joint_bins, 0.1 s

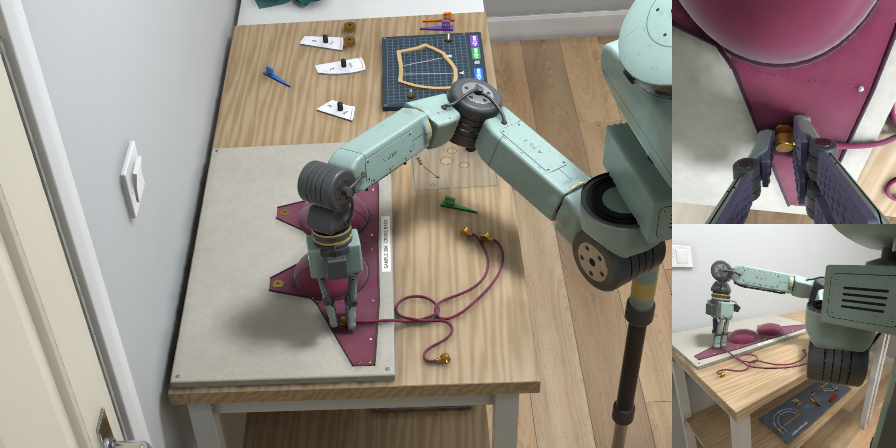R joints 68 102 -77 108 -67 91 136, 676 -52 40, 1 17 -98, -100 5 0, 15. Torso joints 575. Base. Camera 798 1260 1366, -7 -76 -65, -98 16 -8

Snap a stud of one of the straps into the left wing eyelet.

126 131 126 128 126 130 130 27 128 128 128 128
